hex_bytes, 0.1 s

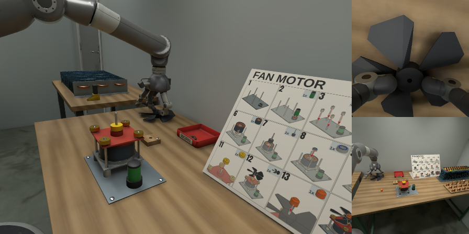R -70 288 872, -2 100 3, -66 -3 75, 32, tips 0 -30 158, 30 120 160, 0 25 160, -30 120 161. Camera 1111, 2 33 94, 100 -5 0

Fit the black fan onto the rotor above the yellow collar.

800800800800800800E3A8008197FC8008008008007F47F68007DE811
